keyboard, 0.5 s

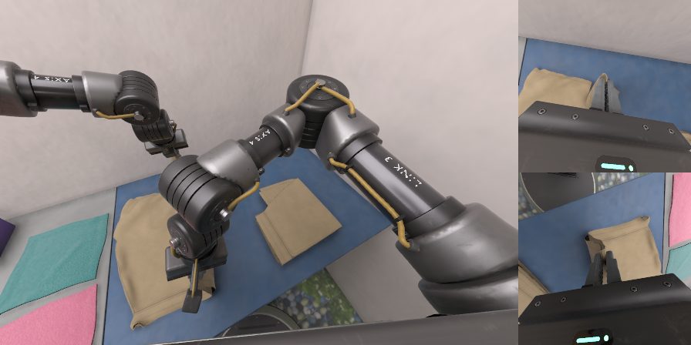R -148 460 112, -25 96 -10, -89 -27 -35, 8. L -303 392 488, -22 81 54, 93 1 37, 3. Base. Camera 622, 0 72 70, 100 0 0

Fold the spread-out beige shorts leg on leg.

R> d18 r1 w11 e4 x8 L> d47 f1 w21 e4 x3 B 0 0 4.7
